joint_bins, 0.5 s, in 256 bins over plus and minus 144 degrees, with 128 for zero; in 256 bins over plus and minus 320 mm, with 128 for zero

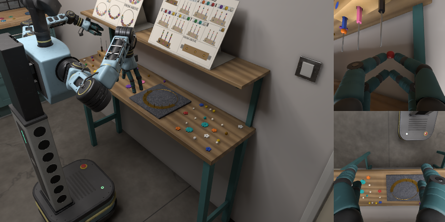R joints 66 110 -29 136 124 -109 -54, 251 -350 1072, 0 0 -100, 0 100 0, 112, tips 19 -66 131, 19 66 131, -19 66 131, -19 -66 131. L joints 76 79 -77 69 -42 49 28, 606 487 991, 74 -45 -50, 51 86 0, 10, tips 18 15 131, 19 -11 130, -19 -7 130, -19 7 129. Torso joints 636. Base. Camera -361 -1273 1706, 55 60 -58, 74 -67 1

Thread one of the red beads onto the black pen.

128 128 128 128 128 128 128 255 128 128 128 128 128 128 128 128 128 128 128 128 129 132 126 140 113 119 148 0 128 128 128 128 128 128 128 128 128 128 128 128 128 128 128 128
